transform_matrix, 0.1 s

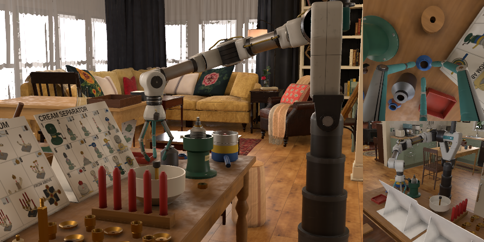R 622 -113 54, -1 0 -100, 99 -11 -1, 52, tips 0 -32 199, 28 16 200, -28 16 200. Base. Camera 63 1535 457, 26 -95 -15, -96 -26 -1
matrix: 0.106 0.994 -0.010 0.622 0.994 -0.106 -0.002 -0.113 -0.003 -0.010 -1.000 0.054; gripper: 0.052; thumb: 0.000 -0.032 0.199; index: 0.028 0.016 0.200; middle: -0.028 0.016 0.200
base: 0.000 0.000 0.000

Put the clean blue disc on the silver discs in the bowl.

matrix: 0.104 0.995 -0.002 0.623 0.995 -0.104 0.001 -0.112 0.001 -0.002 -1.000 0.038
